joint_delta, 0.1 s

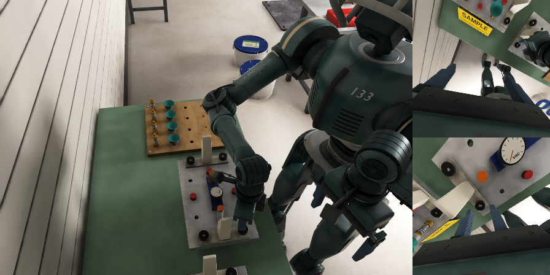R joints 64 2 -76 89 -117 102 121, 392 72 139, 0 0 -100, -64 -77 0, 38. L joints 106 68 -77 129 -67 107 -115, 315 259 353, 0 0 -100, 0 -100 0, 110. Torso joints 488. Base. Camera 675 425 902, -30 -63 -72, -91 41 2

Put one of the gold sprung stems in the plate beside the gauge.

R588559474548606485494494 L502498501499502502501500 T499 B500500500
